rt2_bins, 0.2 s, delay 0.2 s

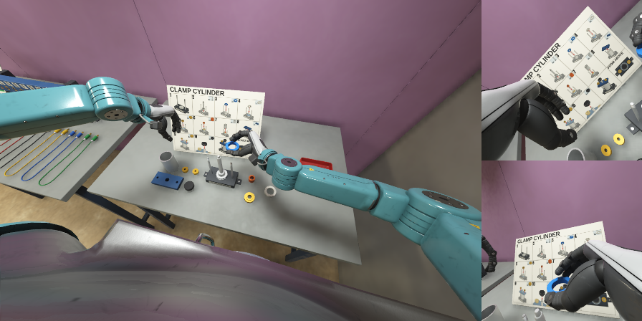R 452 137 212, 6 87 -50, 98 3 18, 36, tips 16 21 125, 21 69 125, 4 76 126. L 432 344 237, 0 0 -100, -100 0 0, 27, tips 15 -26 124, 24 -68 125, 6 -68 126. Base. Head 14 54. Camera 102 18 634, 57 14 -81, 25 -97 0

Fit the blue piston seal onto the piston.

0 123 135 99 128 128 130 198 128 128 128 128 129 128 128 128 128 128 128 128 128 128 128 182 128 128 128 128 128 128 128 128 128 128 128 128 128 128
